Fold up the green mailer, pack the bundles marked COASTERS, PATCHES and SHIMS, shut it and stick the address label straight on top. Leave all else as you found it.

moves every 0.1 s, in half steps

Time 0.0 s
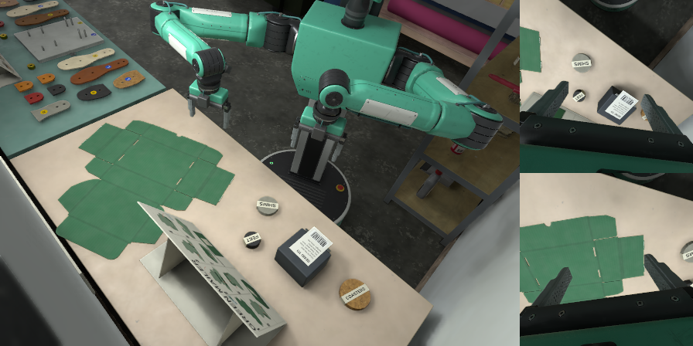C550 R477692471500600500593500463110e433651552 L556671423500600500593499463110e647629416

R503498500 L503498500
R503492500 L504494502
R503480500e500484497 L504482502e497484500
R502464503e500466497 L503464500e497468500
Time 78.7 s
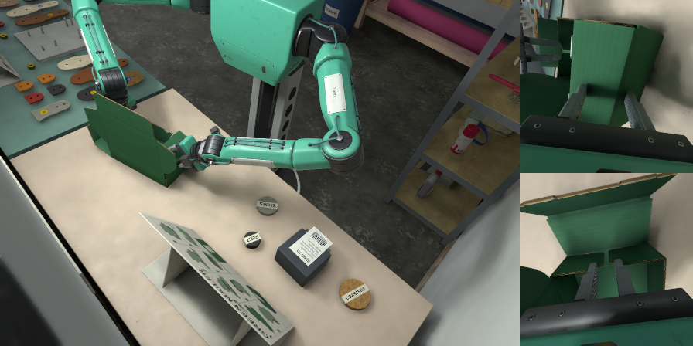C550 R400726484500600499550501587025e365637564 L450721453434565538556576468057e568651408

hold
hold
L500506503493500488492e469470496
L500512503485500474500
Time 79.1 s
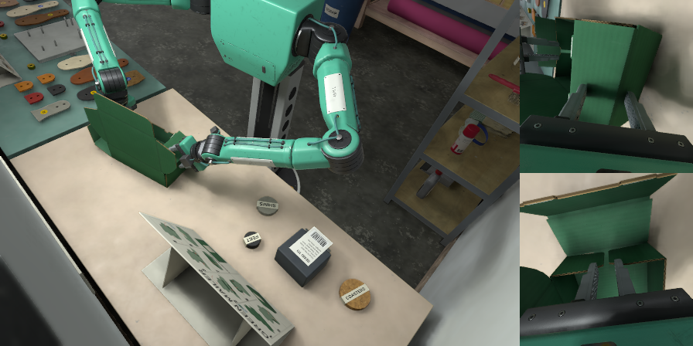C550 R400726484500600499550501587025e365637564 L450721453436568537559574467056e566649407

L497512505483500468500
L495512504481500466500
L497514502481500466500e422454508
L498516501480500468495e423460512
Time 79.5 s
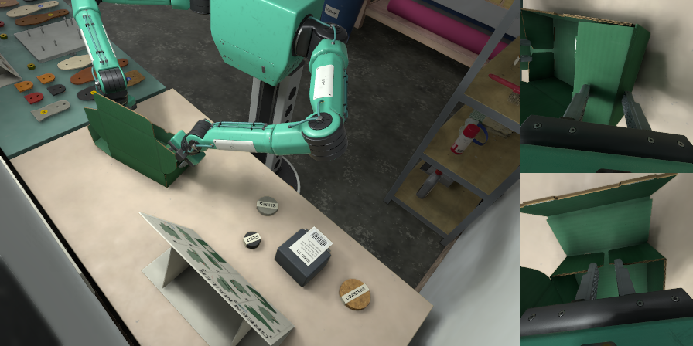C550 R400726484500600499550501587025e365637564 L449724454452583528572556459049e551638408

L500516500480500468500e424470516
L502518499480500468491e428474518
L504518499476498473500e430472521
L506520498471498479490e429470525
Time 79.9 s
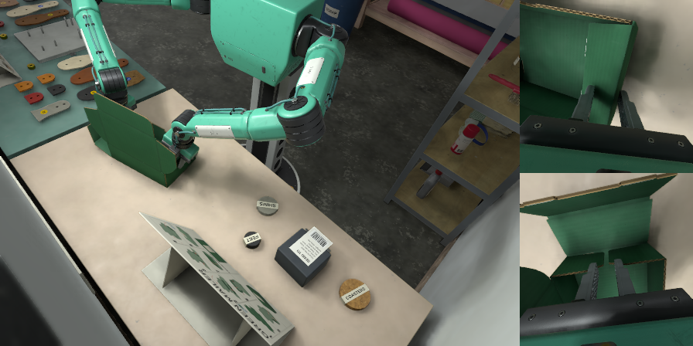C550 R400726484500600499550501587025e365638564 L449727453473595514583530453036e536631412

L509522495465498484500e434474526
L506524498463498488490e434484529
L509522495462496494492e439490530
L509528495462496500490
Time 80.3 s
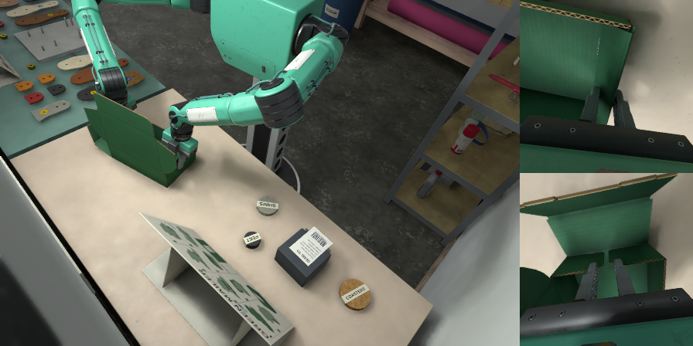C550 R400726484500600499550501587025e365637563 L450730453483598489586509450020e523625418

L511534494462498504490
L512538493466498509500
L512542493472500509495e476544508
L512546493479500506492e488562501
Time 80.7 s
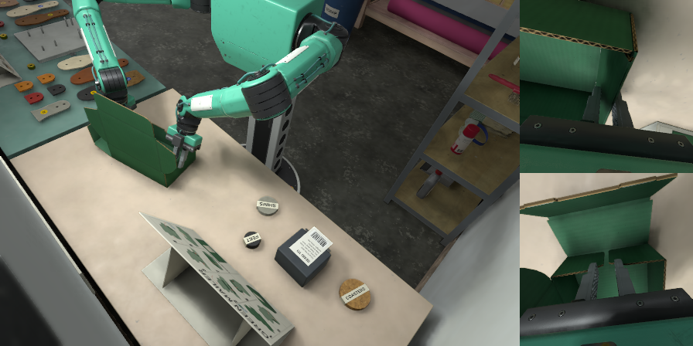C550 R400726484500600499550501587025e365637563 L451730453475589462587503450016e516625422

L512546493488498501500e493558501
L511546494
L511556494
L511568494
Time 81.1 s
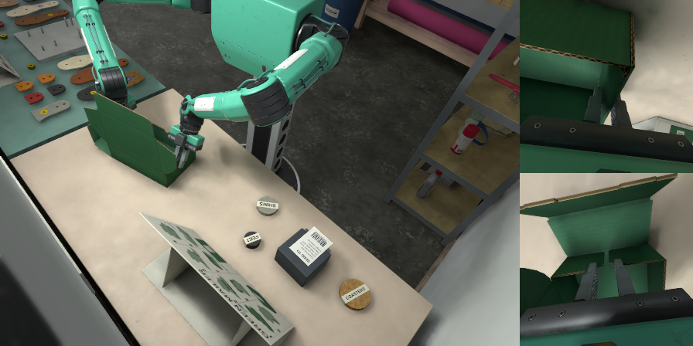C550 R400726484500600499550501587025e365637563 L451731453472585456587503450014e516629421

L511574494504500492495
R502506506504500499540 L509574495504500492500e497560500
R500502497500500500540 L499502498500500500500
R499508496498500501540
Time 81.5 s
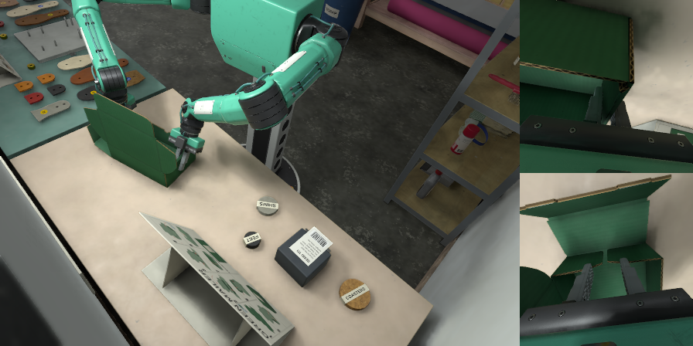C550 R400724484500600499550501587053e365637564 L451733452472585455587502451012e515632422

R499512498500500500540 L499498498
R503512508502500499540
R502514509500500500520
hold
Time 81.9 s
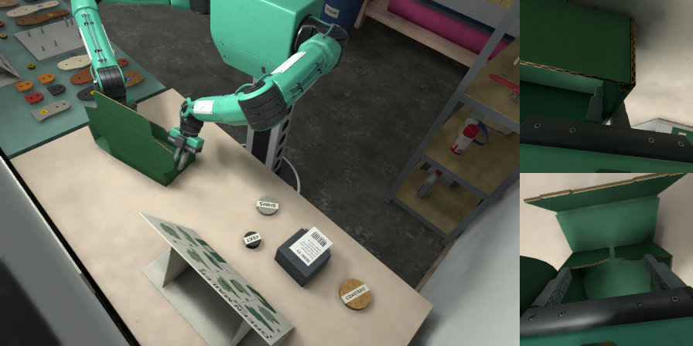C550 R399724483499600498550502587109e365637564 L451733452472585455586502450010e515631422

R503514508
hold
hold
hold
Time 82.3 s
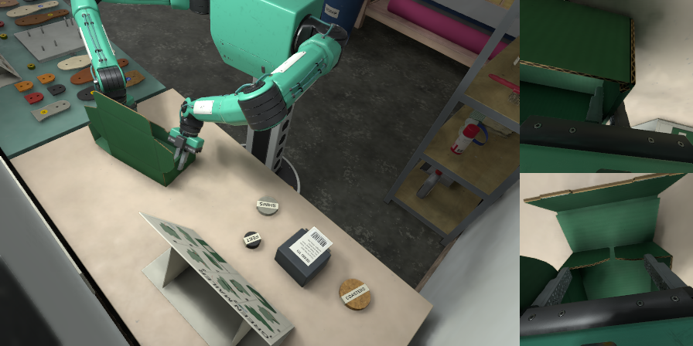C550 R399724483499600498550502587109e365637564 L451733452472585455586502450010e515631422

hold
L502498499
hold
hold
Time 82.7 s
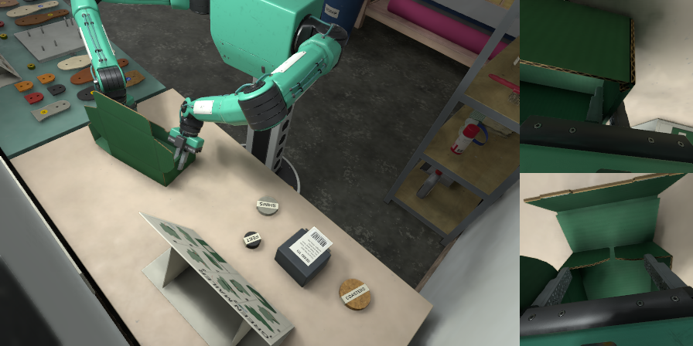C550 R399724483499600498550502587109e365637564 L451733452472585455586502450010e515631421

L502502496503500498503
L502504496505504493500
L502506496
L502508499
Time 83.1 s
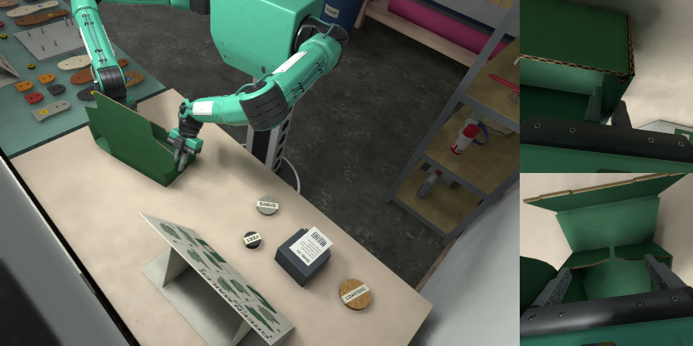C550 R400724483499600498550502587109e365637564 L451734452474587458585500448013e516631421

hold
hold
L504502499499500498487
hold
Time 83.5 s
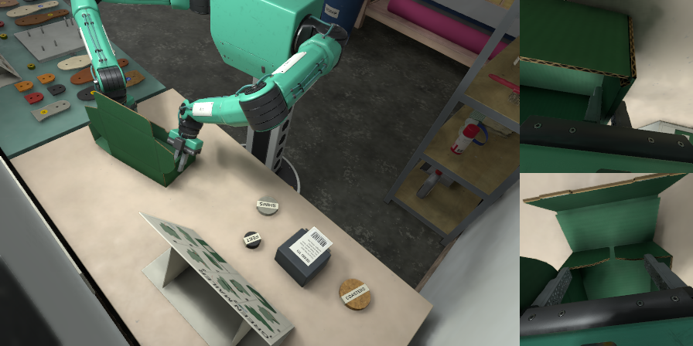C550 R400724483499600498550502587109e365637564 L451734452474587458586500448011e516632421

L503502500
hold
L503502500500498500500
hold
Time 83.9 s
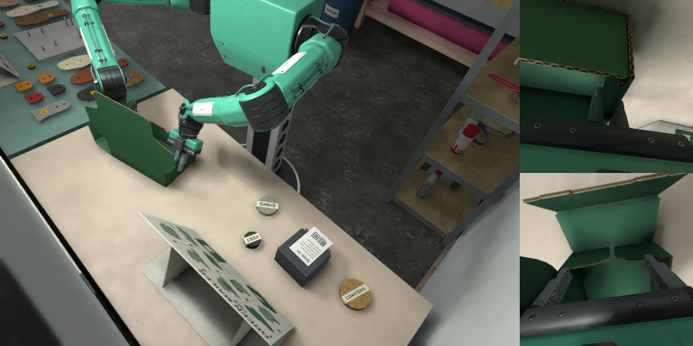C550 R400724483499600498550502587109e365637564 L451735452474587458585500448008e516632421

hold
hold
L503502500500498500510
hold
L503504500e494500505
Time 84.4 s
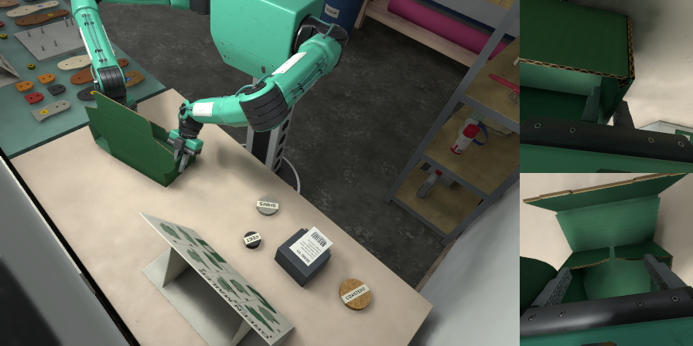C550 R400724483499600498550502587110e365637564 L451735452474587458585500448018e516632421

L501506502
L503510500
L502516499500500500491
L503522500
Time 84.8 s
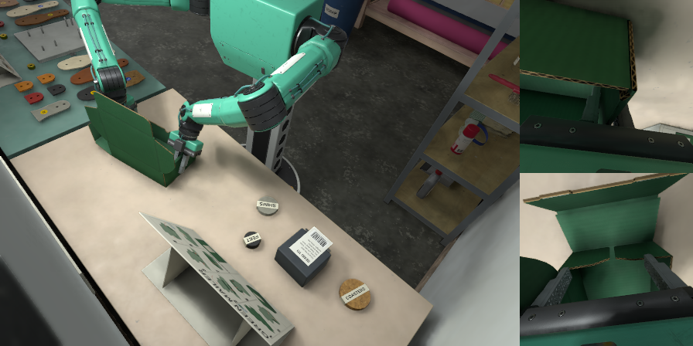C550 R400724483499600498550502587110e365637564 L451737452474587458585501448011e515633422

L504522499
L504528499
L503530500e499530498
Re502504496 L503530500e503536498
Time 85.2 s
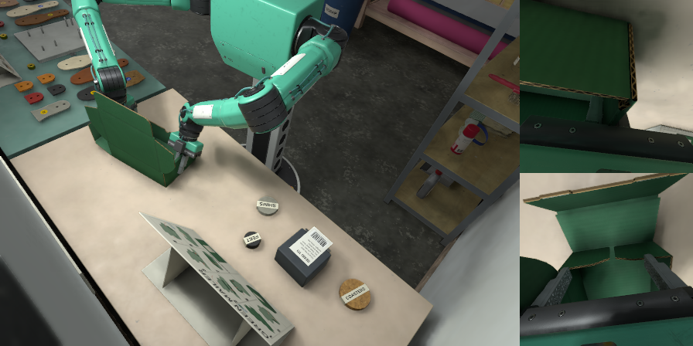C550 R400724483499600498550502587110e365637564 L451738452474587457585500448010e516634421

hold
hold
hold
hold
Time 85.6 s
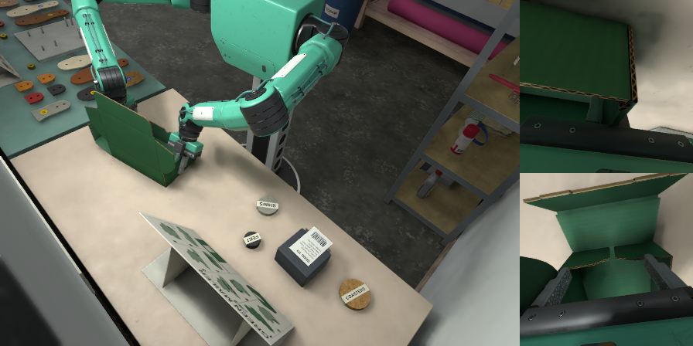C550 R400724483499600498550502587109e365637563 L451738452475587459586500448009e516636421

hold
hold
hold
L500526497
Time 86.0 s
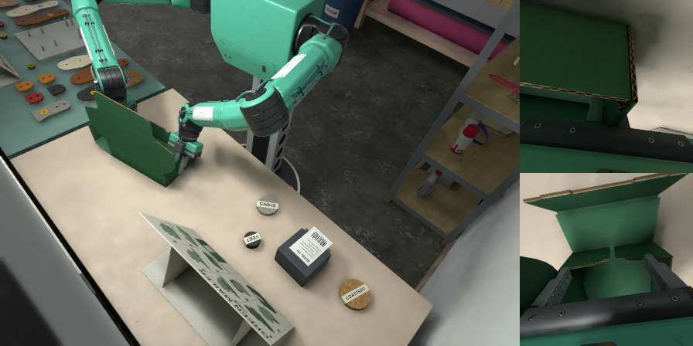C550 R400724483499600498550502587109e365637563 L451738452475588459586500448009e516636421

L500530497
L500532497
L500534497
hold
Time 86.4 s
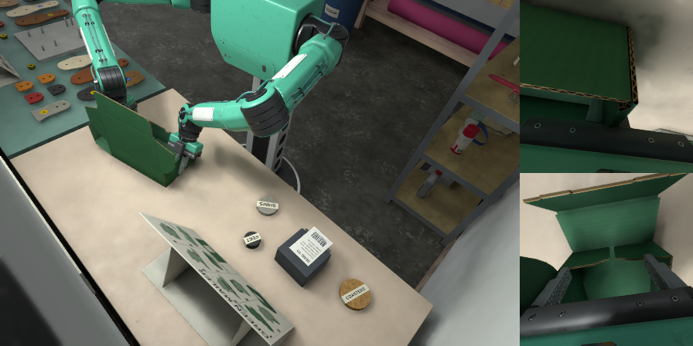C550 R400724483499600498550502587110e365637563 L451739452476588460586500449010e517636421

hold
hold
R499476521502502499500 L499532496
R496444534503504498500 L499534496492500503520
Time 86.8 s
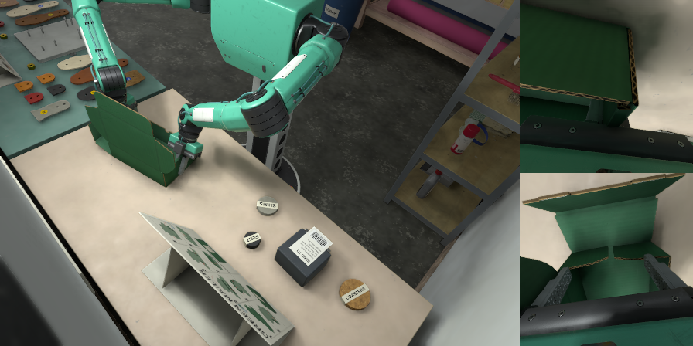C550 R400722485500600499550501586110e364636565 L451739452476589460586500449010e517637421

R491442527502514493500
R489464521503524488500 L501532494491500502500
R485480517505530486500e499492531 L505530491484500492500
R484486515505532483500e498494530 L510528487476500483500e462524522
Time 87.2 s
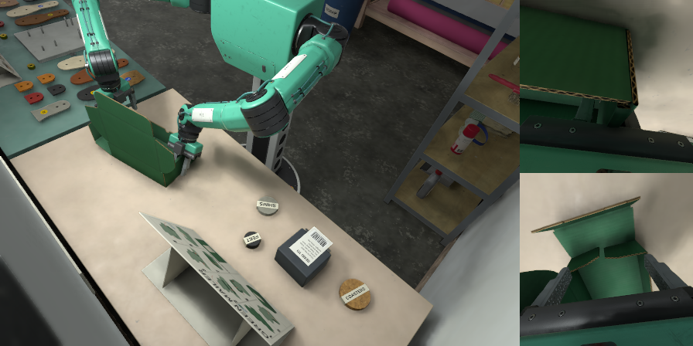C550 R397713490507600500563495578110e364633574 L452740452479589460585497448029e516636421

R485490517505532483500 L509526488479500489500e469528519
R487490515505532483500e502504529 L502526493e484530512
R488490514505532483500e501498527 L498520497493498508500e506538498
R485488514503532485500 L493512498498498517500
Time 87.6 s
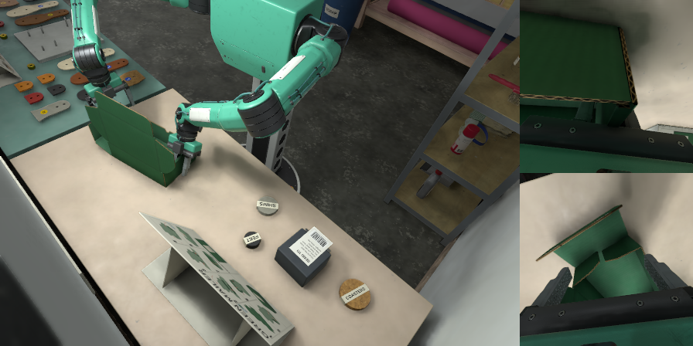C550 R394711493520598500578484560110e364634581 L452739452482589458585492448029e516639421

R488494517506532485500 L493508498498498517500
R486490518506532485500 L495504497495498514480
R488490517505532483500 L498504497
R488490514503532485500
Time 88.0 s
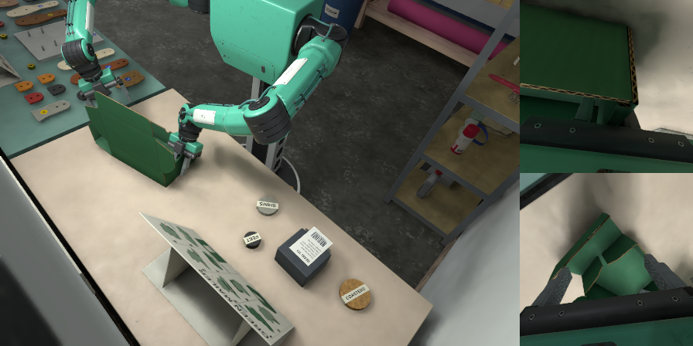C550 R390709497532595497588472539110e365635589 L451739452475588459586500448029e519640419

R489492511505532486500
R491494507506532485500
R490496503505532483500
R492498499505534483500
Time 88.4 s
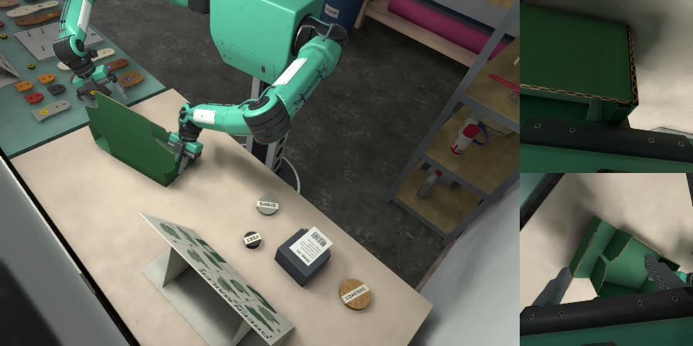C550 R387708499541591492590460516110e365636594 L451739452475588458586500448010e519640419

R492500496505534483500 L502508499498500501497
R492500493505532483500e499500506
R494500492503532485500
R493500491503532485500
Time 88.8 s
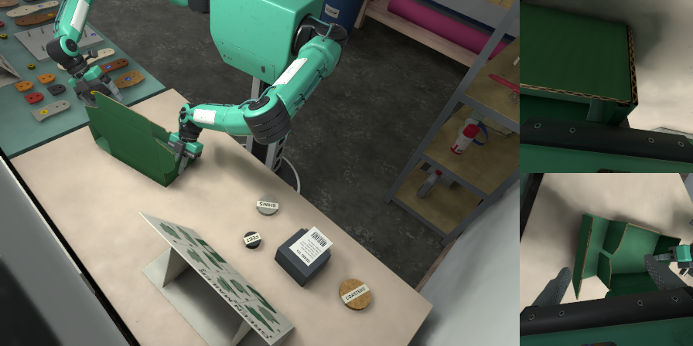C550 R385708498549585483586449492110e366637597 L451739452475588459586500448009e519640419

R494502492505532483500
R494502492506532485500
R493504491505532486500
R494506492503530485500
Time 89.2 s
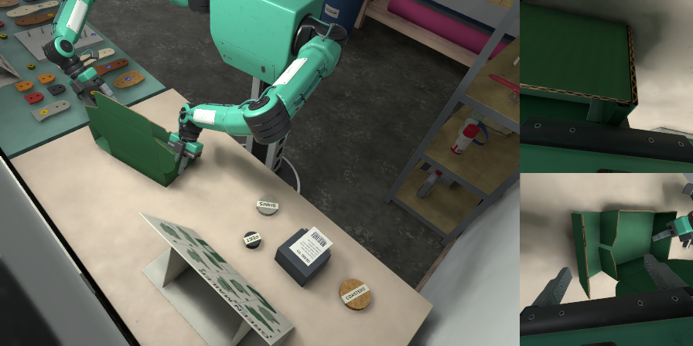C550 R383709496554581475576441473110e366638599 L451739452475588459586500448009e519640419

R501524492499524483500
R507546489496516482500
R514570489492510481500e496528475
R518582491490504480500
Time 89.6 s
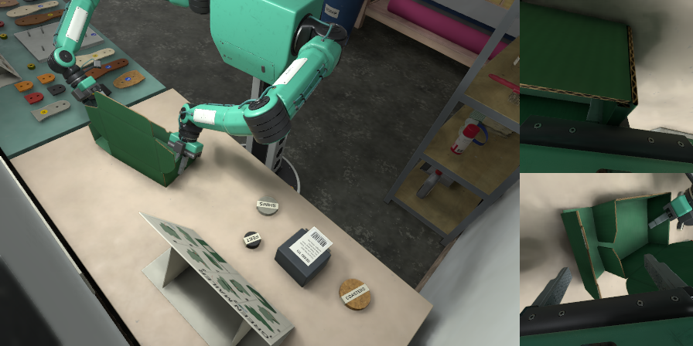C550 R384719494560571464560430463110e366642598 L451739452475588459585500448009e519640419

R512554496
R506520498498500497500
hold
hold
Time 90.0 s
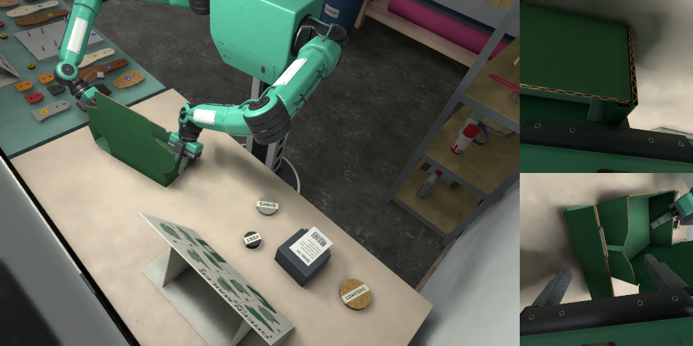C550 R385726493564567462557426465110e366646595 L451739452475588459585500448009e520640419

R511510491
R521520481498502501500
R528512478
R531492481
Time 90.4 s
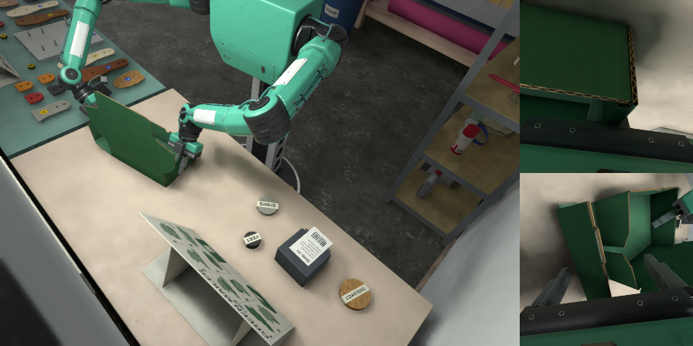C550 R388729490563567461557426465110e366647593 L451739452475588459585500448009e520640419

R532472483
R536462482
R540460479499500498500
R538462478496500495500e497490487
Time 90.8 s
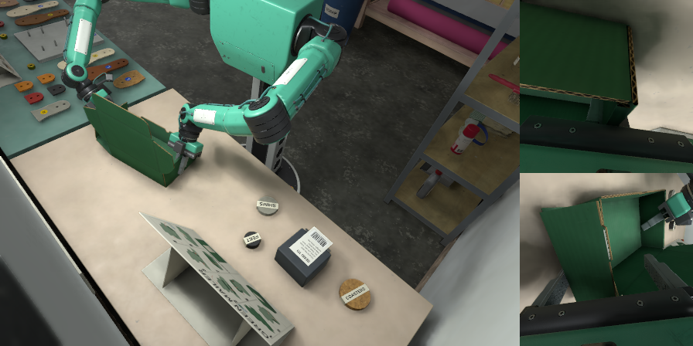C550 R395722486563567461557425465110e365646592 L451739452475588459585500448009e520640419

R538470478
R538476478
R537484479
R531490481499500498475
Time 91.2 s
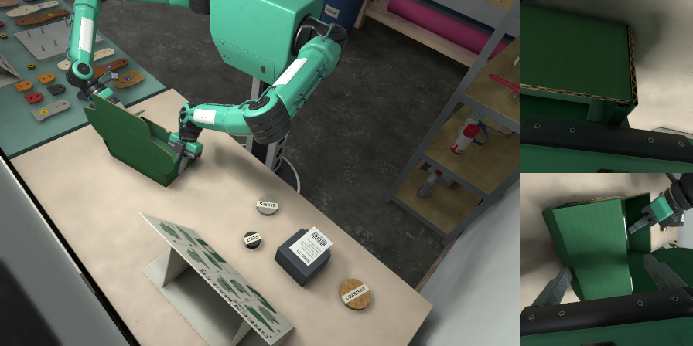C550 R403717481564565460556424466110e365644589 L451739452475588459585500448009e520640419

R514502492
R495514504499500498460
R493518508500498497472
R498518507
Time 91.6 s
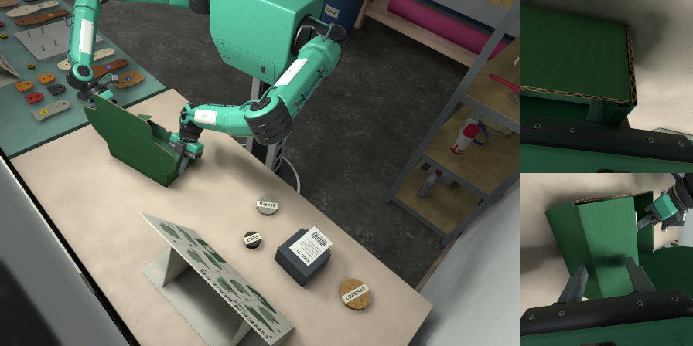C550 R402719481564565460556424466058e365645588 L451739452474587459586501448009e520640419

R501514504
R502506503499500498500
hold
hold
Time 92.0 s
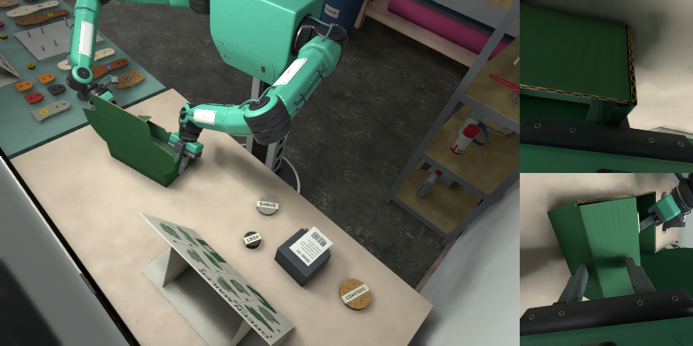C550 R401721482565565460555424466058e365646588 L451739452475588458586500448009e520640419

R503506498507500512492
R502512496515498526500e494470464
R506512495519498531500
R506514495520500532500
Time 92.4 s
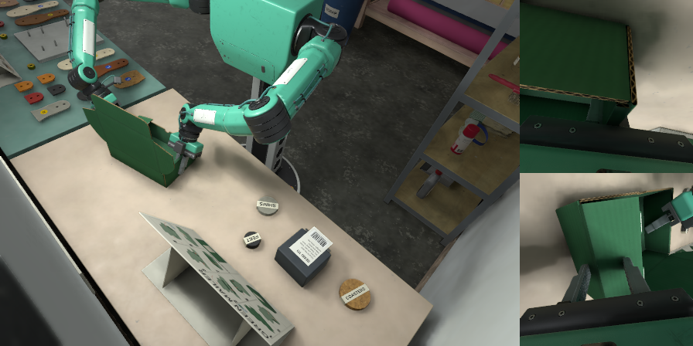C550 R401723481555577467566436460050e364641583 L451739452475588458586500448009e519640419

R506516498519500534500
R506518498519500534495
R502518499517500532500
R502518499517500532491
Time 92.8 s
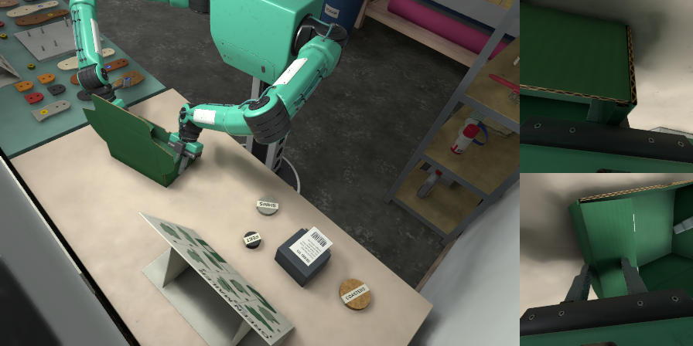C550 R402726481534592480579460452045e364634573 L451739452475588458586500448009e519640419

R498520501512500534500e503484455
R498522501503500536490e503496468
R495526504496502536500e503504475
R498528504491504537490e500516484
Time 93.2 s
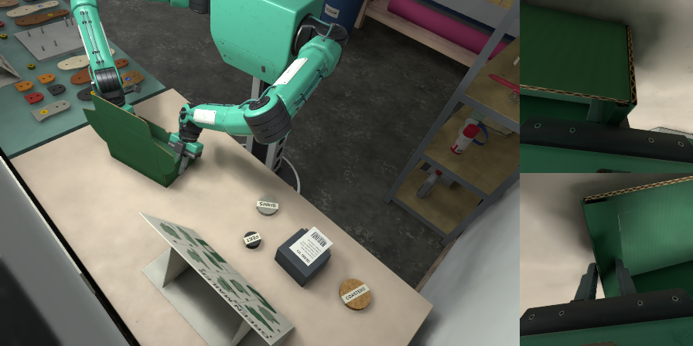C550 R401730482508598484586485450027e364632566 L452739452475588458586500449009e519640419

R494522505484504535491
R495526504480504533490
R494532505477502528490
R494536505474502523490
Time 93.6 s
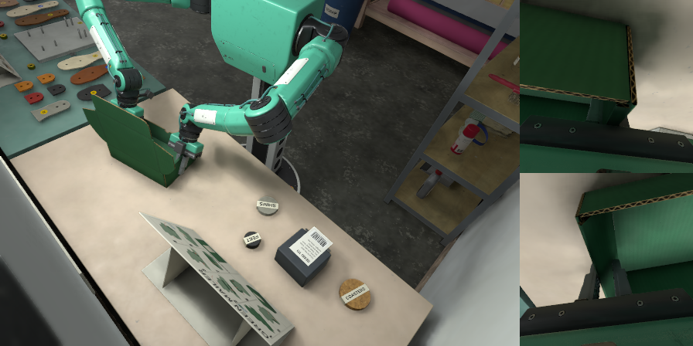C550 R400731482485595472586498449019e364635567 L452739452475588458586500449009e519641419

R494536505478502517491
R492536503483502514491
R492536503492502509492
hold
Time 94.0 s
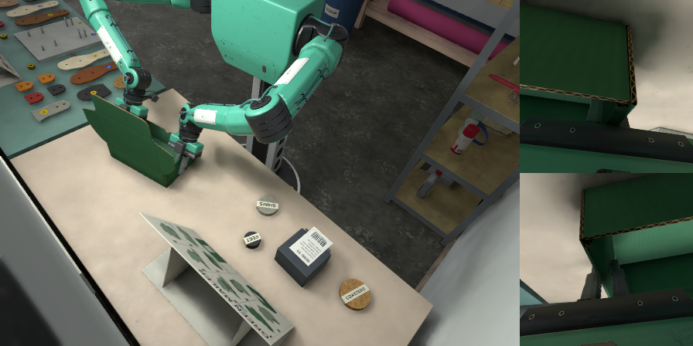C550 R399731483475586456586499449014e364640572 L452739452475588458586500449009e519641419

hold
hold
R496538501
R496542501
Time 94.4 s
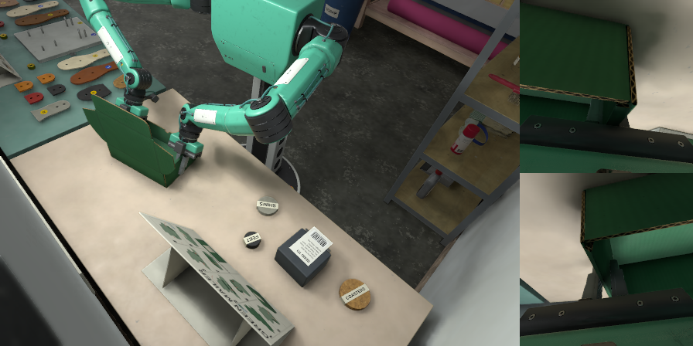C550 R399731483475586456586499449012e364640572 L452739452475588458586500449009e519641419

R496552501e501518479
R497560502e502520476
R497562502
R498560501
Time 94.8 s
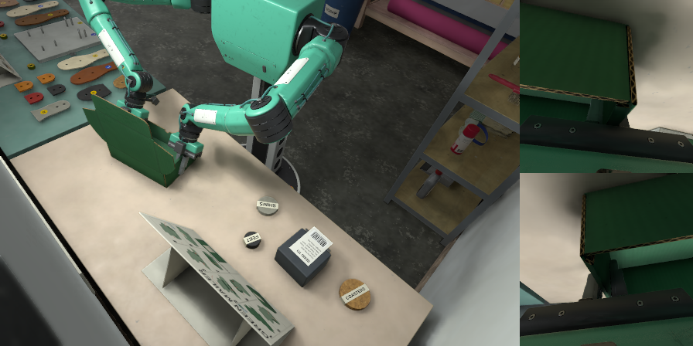C550 R399734483473586456586500449012e364642570 L452739452475588458586500449009e519641419

R500554503
R500548503
R501542502
R501540502
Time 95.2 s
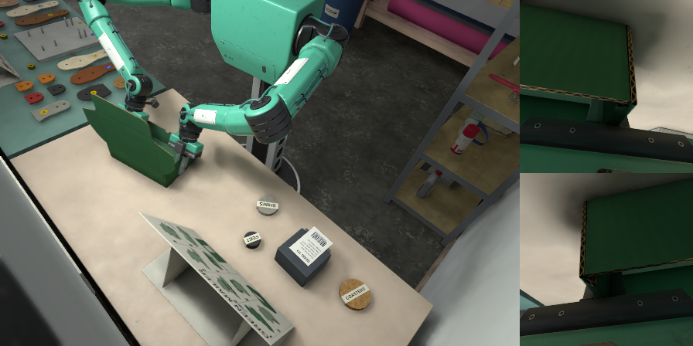C550 R399738483474586457586501449010e364643569 L452739452475588458586500449009e519641419

R501540502
R501540502500502500496
R501538502500500500509
hold
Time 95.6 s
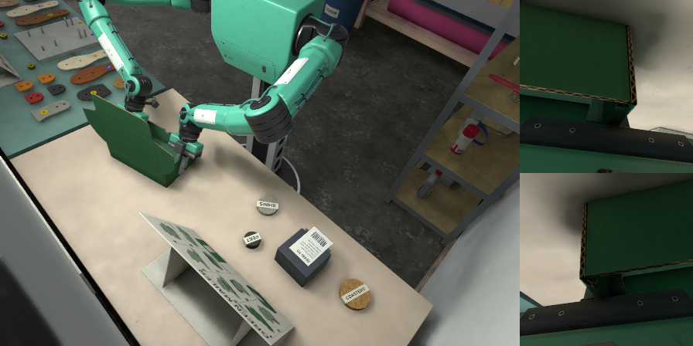C550 R399739483474587458586500449009e364643569 L452739452475588458586500449009e519641419

hold
hold
hold
R499530498
hold
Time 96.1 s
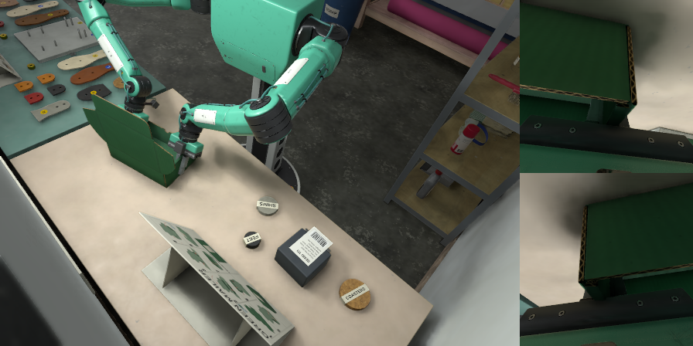C550 R399740483475588460586501449010e364643568 L452739452475588458586500449009e519641419

hold
R499532498
R499532498494500502520
hold
